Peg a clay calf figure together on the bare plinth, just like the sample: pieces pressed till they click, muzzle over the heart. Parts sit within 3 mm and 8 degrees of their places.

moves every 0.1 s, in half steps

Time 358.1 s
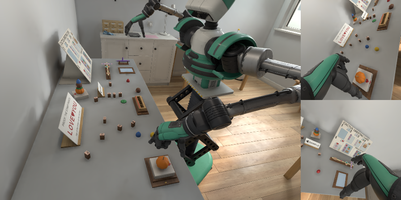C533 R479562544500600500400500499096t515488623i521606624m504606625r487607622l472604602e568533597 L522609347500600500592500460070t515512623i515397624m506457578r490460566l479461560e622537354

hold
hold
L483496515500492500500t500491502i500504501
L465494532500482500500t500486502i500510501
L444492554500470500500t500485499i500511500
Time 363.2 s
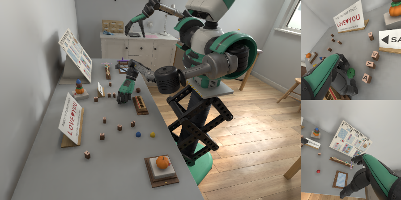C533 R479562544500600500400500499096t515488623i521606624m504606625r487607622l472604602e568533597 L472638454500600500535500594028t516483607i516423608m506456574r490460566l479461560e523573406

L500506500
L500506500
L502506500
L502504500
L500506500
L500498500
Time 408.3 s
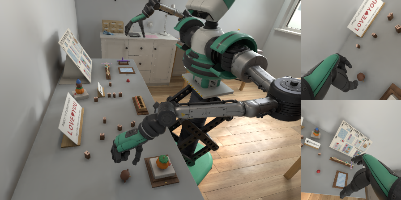C533 R479562544500600500400500499096t515488623i521606624m504606625r487607622l472604602e568533597 L489618338498598481600500494027t515483624i516425625m506457573r490460565l478461559e597551346

L502496500486538503500
L502496500486538503500t500502500i500498500
L502496500488536505500
L502496500488538505500
L502496500488538505500
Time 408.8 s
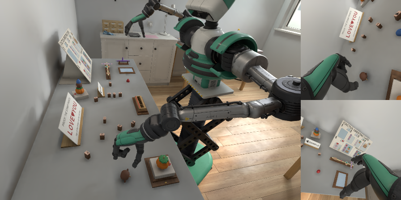C533 R479562544500600500400500499096t515488623i521606624m504606625r487607622l472604602e568533597 L490617338488595472592500462035t515488624i515419625m506457574r490460566l478461560e598551346

L502496500486538507500
L502496500488538509500
L504498498488538509500
L504500498488538509500
L504502496488538509500
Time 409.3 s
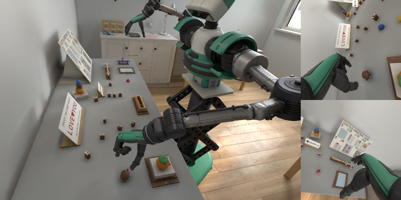C533 R479562544500600500400500499096t515488623i521606624m504606625r487607622l472604602e568533597 L490617338472591469575500434035t515488624i515419625m506457574r490460566l478461560e599550346

L502502496490538510500
L502504498492538510500
L502506498492538510500
L502506498493538512500
L502504496493538512500
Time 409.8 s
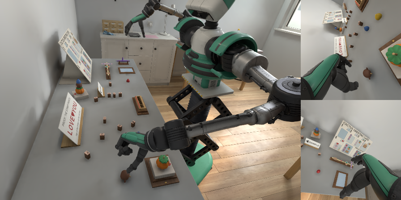C533 R479562544500600500400500499096t515488623i521606624m504606625r487607622l472604602e568533597 L489618337455585474550500413035t515488624i515419625m506457574r490460566l478461560e598551346

L504504496493538512500
L502504496495540512500
L502506496497540512500
L502506496497538514500e476506499
L502504494497534514500
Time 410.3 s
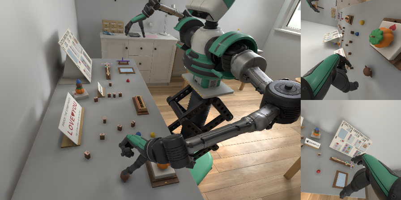C533 R479562544500600500400500499096t515488623i521606624m504606625r487607622l472604602e568533597 L490619337441580487521500402035t515488624i515419625m506457574r490460566l478461560e594553346

L500502496497530512500
L502504496498524506500
L500502498500518504500
L500500498500510504500
hold
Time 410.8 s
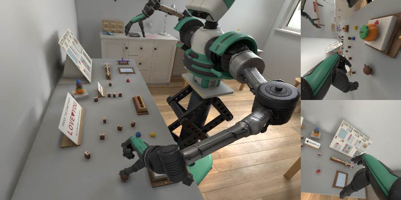C533 R479562544500600500400500499096t515488623i521606624m504606625r487607622l472604602e568533597 L489619337433574501499500400035t515488624i515419625m506457574r490460566l478461560e589555346

hold
hold
L504518496500500498500
L506536492
L504546492
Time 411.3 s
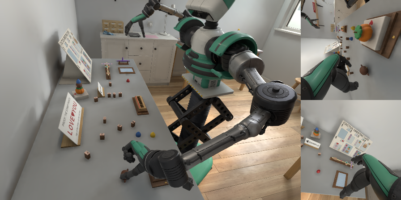C533 R479562544500600500400500499096t515488623i521606624m504606625r487607622l472604602e568533597 L490624336433575501499500400035t515488624i515419625m506457574r490460566l478461560e588556346

L502542496
L502534498
L500524500
L500512502
L500504500
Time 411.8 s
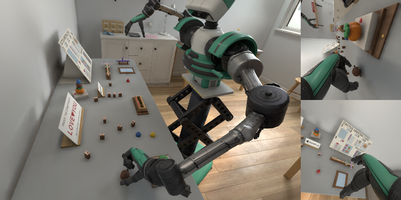C533 R479562544500600500400500499096t515488623i521606624m504606625r487607622l472604602e568533597 L490630335433574501499500400035t515488624i515419625m506457574r490460566l478461560e586559347

hold
hold
hold
L500504502e502510502
L498508502e500514502
L500512502e498512502
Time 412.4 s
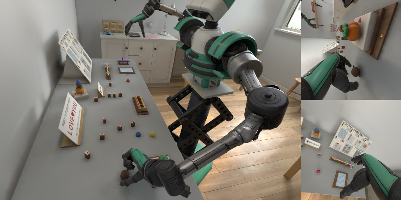C533 R479562544500600500400500499096t515488623i521606624m504606625r487607622l472604602e568533597 L490631335433575501499500400035t515488624i515419625m506457574r490460566l478461560e586560347

L498510500e496510502
L498506500
hold
hold
Lt500497500i500503500
Lt500494500i500505500
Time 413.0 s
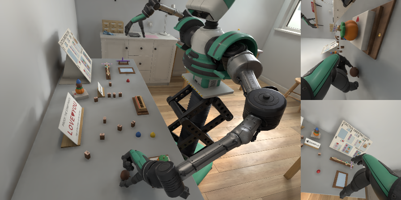C533 R479562544500600500400500499096t515488623i521606624m504606625r487607622l472604602e568533597 L490633335433575501499500400033t515486624i515420625m506457574r490460566l478461560e585562347

Li500505500
Lt500496500i500505500
Lt500496500i500505500
Lt500496500i500505500
Lt500496500i500505500
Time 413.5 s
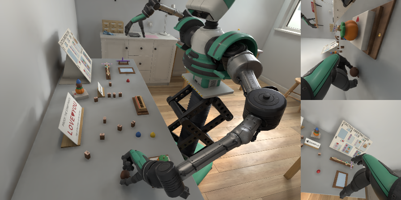C533 R479562544500600500400500499096t515488623i521606624m504606625r487607622l472604602e568533597 L490633335433575501499500400022t515479624i515428625m506457574r490460566l478461560e585562347

Lt500496500i500505500
Lt500496500i500505500
Lt500495500i500505500
Lt500495500i500505500
Lt500495500i499500500
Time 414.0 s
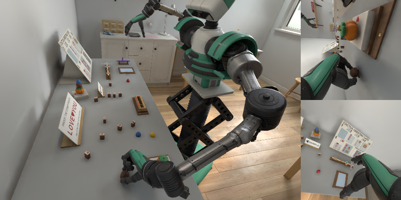C533 R479562544500600500400500499096t515488623i521606624m504606625r487607622l472604602e568533597 L490633335433575501499500400014t515474625i515433626m506457574r490460566l478461560e585562347

Lt500497499i500504499l501500499
Lt501495498i501507498m500500497r500500497l501500497
L502498500
L502492500t501493498i501508498m500500497r500500497
L500482500t500492499m500500497r500500497l500500498
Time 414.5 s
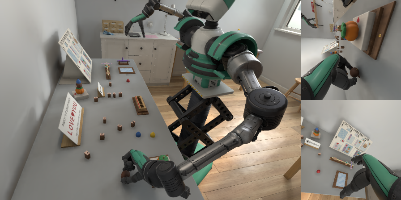C533 R479562544500600500400500499096t515488623i521606624m504606625r487607622l472604602e568533597 L490632335433575501499500400013t515473624i515434625m506457571r490460563l479461557e586561347

L500464502m500500497l500500498
L500452502m500500497r500500497l500499498
L500450500m500500497r500500497l501499498
L500460500
L500476500m500500497r500499498l500499498
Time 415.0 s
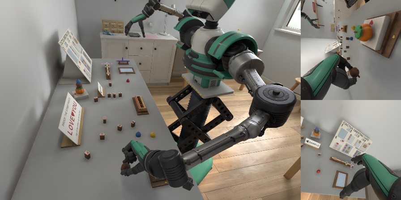C533 R479562544500600500400500499096t515488623i521606624m504606625r487607622l472604602e568533597 L490622335433575501499500400013t515473624i515434625m506456566r490460559l479460554e589558347

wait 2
Lm500499499r500499499
hold
L500500500500496498500
L498500500500490492500
L494498500501480486500
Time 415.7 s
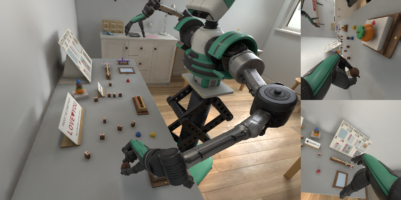C533 R479562544500600500400500499096t515488623i521606624m504606625r487607622l472604602e568533597 L490621335435576499502500400013t515473624i515434625m506456564r490458558l479459552e589557347

L492498500501472480500
L492498500503468478500
L490500498505466478500
L490500498505466478500
L490500498507466478500
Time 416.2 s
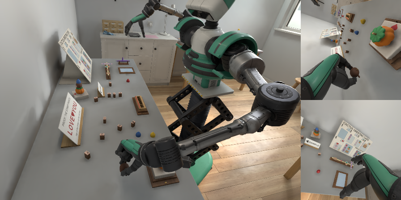C533 R479562544500600500400500499096t515488623i521606624m504606625r487607622l472604602e568533597 L488622335452587486528500404013t515473624i515434625m506456564r490458558l479459552e589556346

L492500498507466478500
L492502498509466478500
L490502498511466480500
L490502498513466479500
L492502496513466481500
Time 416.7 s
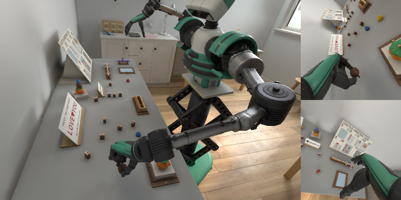C533 R479562544500600500400500499096t515488623i521606624m504606625r487607622l472604602e568533597 L487623334474595483555500417013t515473624i515434625m506456564r490458558l479459552e586556346

L492502496513466481500
L492504496515466481500
L492504494517466483500
L492504494517466485500
L494504494517466485500
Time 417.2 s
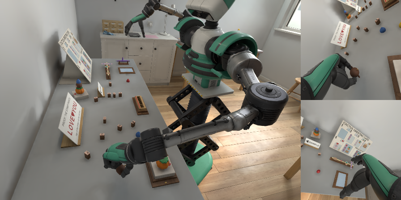C533 R479562544500600500400500499096t515488623i521606624m504606625r487607622l472604602e568533597 L486624333493599492577500437013t515473624i515434625m506456564r490458558l479459552e582557347

L494504496517466485500
L494506494519466487500
L494504494520466489500
L494504494522466491500
L494506494522466491500
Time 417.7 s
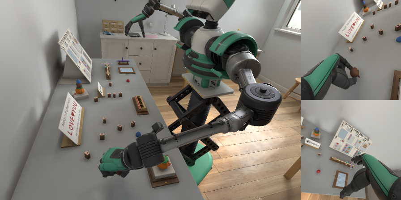C533 R479562544500600500400500499096t515488623i521606624m504606625r487607622l472604602e568533597 L484625332504600509593500462013t515473624i515434625m506456564r490458558l479459552e579558348

L496506492522466493500
L496506492522466495500
L496504492524466497500
L496506494524466497500
L498506494524468497500
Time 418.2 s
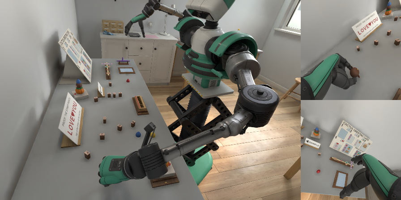C533 R479562544500600500400500499096t515488623i521606624m504606625r487607622l472604602e568533597 L483627332502596529600500491013t515473624i515434625m506456564r490458558l479459552e579560348

L498506494524468499500
L500506492524466501500
L500506494522466503500
L500506494522466503500e516496495
L498506496524466505500
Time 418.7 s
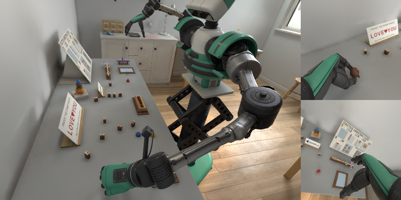C533 R479562544500600500400500499096t515488623i521606624m504606625r487607622l472604602e568533597 L482628331490588547598500520013t515473624i515434625m506456564r490458558l479459552e582561348

L500506494524466507500
L500506496522466507500
L500506496520466509500
L500506496520466511500
L502508496520466511500
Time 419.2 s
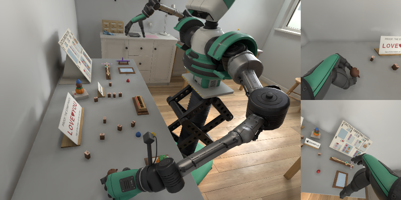C533 R479562544500600500400500499096t515488623i521606624m504606625r487607622l472604602e568533597 L481630330469576557588500548013t515473624i515434625m506456564r490458558l479459552e588561347

L500506496518468511500e526512501
L500506498516472511500
L500506500512480509500
L500502498508486508500
L500500500504490504500
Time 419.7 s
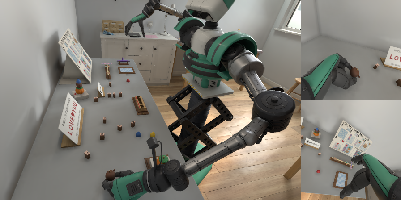C533 R479562544500600500400500499096t515488623i521606624m504606625r487607622l472604602e568533597 L480631329450565557575500566013t515473624i515434625m506456564r490458558l479459552e592563347

L500500500
hold
hold
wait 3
L500498502
hold
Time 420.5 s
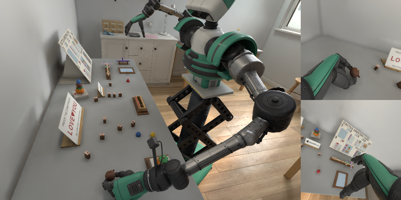C533 R479562544500600500400500499096t515488623i521606624m504606625r487607622l472604602e568533597 L480631329449565556574500568013t515473624i515434625m506456564r490458558l479459552e593563347

hold
L500498500
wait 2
L500502500e502510502
L500506500
L500512500
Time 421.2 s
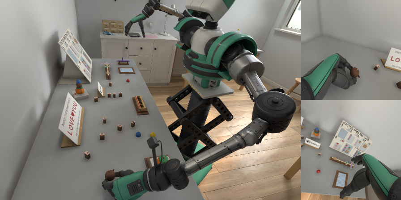C533 R479562544500600500400500499096t515488623i521606624m504606625r487607622l472604602e568533597 L480631330449565556574500568013t515473624i515434625m506456564r490458558l479459552e593564348

L500512500
L500512500
L500510500
L500508500e500514504
L500508500e500514504
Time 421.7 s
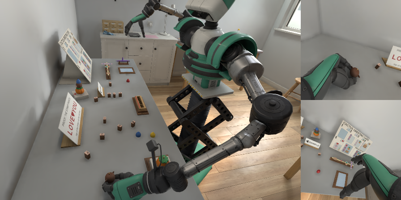C533 R479562544500600500400500499096t515488623i521606624m504606625r487607622l472604602e568533597 L480634330448565556574500568013t515473624i515434625m506456564r490458558l479459552e593566348

L502508500e500514504
L500504500
L500506500t500493498i501506499r499499500
Lt500497499i501503499r500499500
L500502500t500501500i500499500r500501500
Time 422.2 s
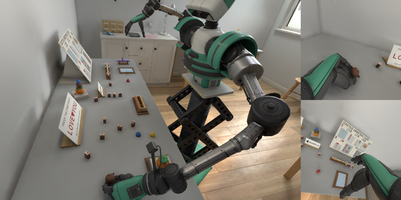C533 R479562544500600500400500499096t515488623i521606624m504606625r487607622l472604602e568533597 L480636330449565556574500568013t515473624i515434625m506456564r490458558l479459552e592569349

Lr500501500
Lt500502500i499499500
Lt500502500i500498500
Lt500504500i500496500
Lt500509500i500490500m500499503r500500503l500502502
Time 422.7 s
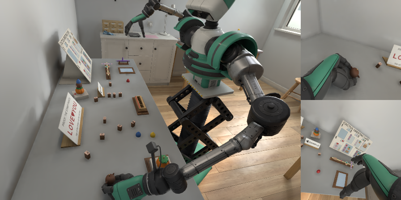C533 R479562544500600500400500499096t515488623i521606624m504606625r487607622l472604602e568533597 L480636330448565556574500568018t514476624i515431625m506456564r490459558l479459552e593569349

Lt500514500i500486500m500500506r500500504l501502503
Lt500514500i500486500m500500506r500501503l500501506
Lm500500505r500500502
Lm500501505r500500502
Lr500500502
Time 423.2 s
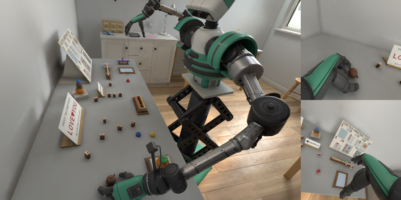C533 R479562544500600500400500499096t515488623i521606624m504606625r487607622l472604602e568533597 L480636330448565556574500568042t514492624i515414625m506456572r490459562l478461558e593569349

Lr500500502l501500501
Lr500500502
L500496500r500500502
L500492500r500500502
L500488500e506502500
L500488500
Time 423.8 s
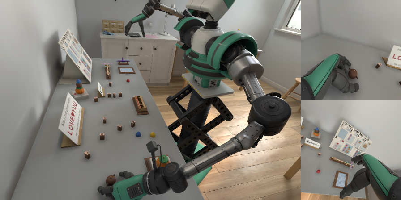C533 R479562544500600500400500499096t515488623i521606624m504606625r487607622l472604602e568533597 L480634329448565556574500568042t514493624i515414625m506457574r490460566l479461559e593568349

L500488502
L500486500
L500486500
L502486500
L500486500
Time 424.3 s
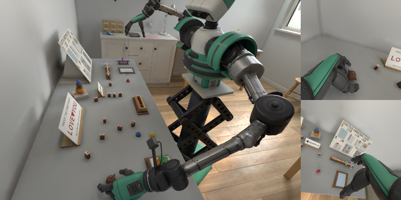C533 R479562544500600500400500499096t515488623i521606624m504606625r487607622l472604602e568533597 L480631330448565556574500568042t514493624i515414625m506457574r490459566l479461559e594567348

L500488500
L500488500
L500486500
L500486500
L500486500
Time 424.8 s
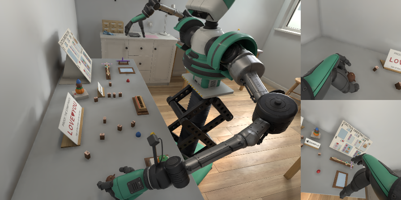C533 R479562544500600500400500499096t515488623i521606624m504606625r487607622l472604602e568533597 L480628329448565556574500568042t514493624i515414625m506457574r490459566l479461559e595565348

L502488500
L500488502
L500488502
L500486500
L500486498
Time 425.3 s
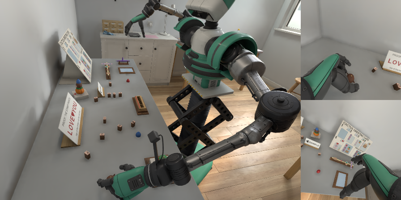C533 R479562544500600500400500499096t515488623i521606624m504606625r487607622l472604602e568533597 L480626330448565556574500568042t514493624i515414625m506457574r490459566l479461559e596563348

L500486500
L500488502
L500488500
L500488500
L500486500
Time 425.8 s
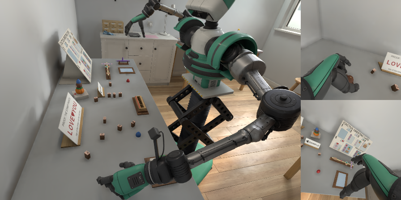C533 R479562544500600500400500499096t515488623i521606624m504606625r487607622l472604602e568533597 L480623329448565556574500568042t514493624i515414625m506457574r490459566l479461559e596561347

L500490500
hold
L500498500
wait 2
Lt501500500i500499500
Lt501503501i502495501m500500507
Lt500509500i504490501m499495525
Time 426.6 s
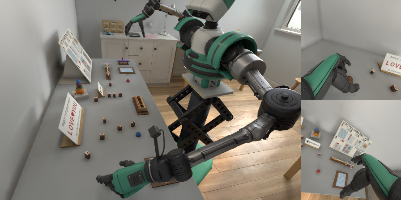C533 R479562544500600500400500499096t515488623i521606624m504606625r487607622l472604602e568533597 L480621329448565556574500568044t515494625i515412625m506457576r490459566l479461559e597560347

Lt500515499i506487500m498470544
Lt500516498i506489499m497448541
Li505490498m499449525
Lm503467506
Lm503483500
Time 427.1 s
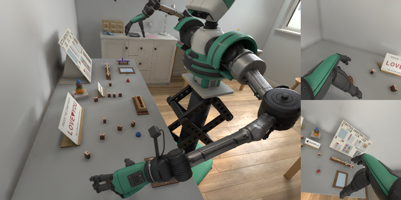C533 R479562544500600500400500499096t515488623i521606624m504606625r487607622l472604602e568533597 L480621329448565556574500568096t515512623i523394624m505400626r490459566l479461559e597560347

hold
Lt500496501i500507501m501505500
L502500502498492496500t500491501i500513501m500512500
L502500502494486492500t500487501i500514501m500512500
L502500504494482492500t500486500i500512500m500512500
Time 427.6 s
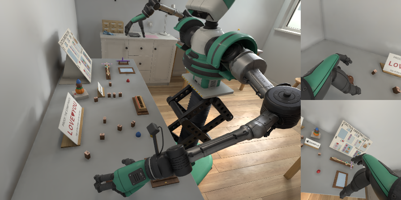C533 R479562544500600500400500499096t515488623i521606624m504606625r487607622l472604602e568533597 L480621329447568551569499572079t515501624i523408626m506407625r490459566l479461559e597558347

L502498502494484494500t500488500i500512500m500512500
L502500504496484494500t500487500i500511500m500512500
L502498502496484492500t500495500i500501500m500502500
L500500506496484490500t500499500i501500500m500501500
L500498504494480490500t500497500i500502500m500502500
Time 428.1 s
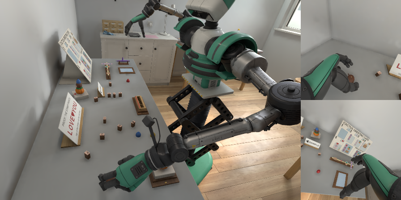C533 R479562544500600500400500499096t515488623i521606624m504606625r487607622l472604602e568533597 L481621330446573542560499580058t515490624i524417626m506417625r490459566l479461559e599555347

L498496502492476490500
L498496502489470486500t500499500i500501500m500501500
L498496502491468484500t500499500i500501500m500501500
L498498504491466482500t500494500i500503500m500503500r500500499l500500499
L498496504493466482500t500498500i500501500m500501500r500501500l500501500
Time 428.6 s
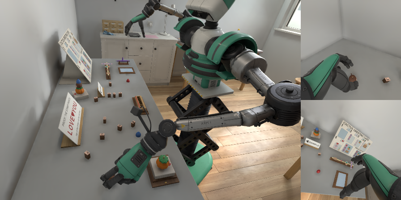C533 R479562544500600500400500499096t515488623i521606624m504606625r487607622l472604602e568533597 L480621330447583520536499593048t515484624i524421626m506421625r490460566l479461559e597556347

L498498504493466480500
L498498504495466480500r500500501l500500501e460518502
L498500504495466478500
L496498502497466478500t500501500
L496500502499466478500
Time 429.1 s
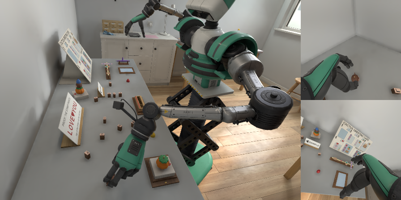C533 R479562544500600500400500499096t515488623i521606624m504606625r487607622l472604602e568533597 L480620330459591503506500600050t515485624i524421626m506420625r490460566l479461560e588560347

L496500502499466480500
L498500502501466478500
L496500502503466478500
L496500502505466480500
L496500502505466480500e437504519
